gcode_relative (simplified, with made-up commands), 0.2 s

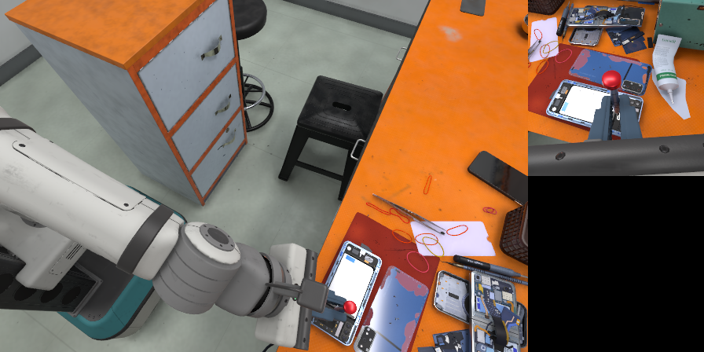R 140 -730 89, 23 -73 -64, -95 -30 1, 8. Camera 78 -651 516, 41 23 -88, 48 -88 -1

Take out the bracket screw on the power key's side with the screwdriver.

G91 G1 X1.3 Y-0.2 Z0.6 A0.0 B0.1 C-6.7 S0.2
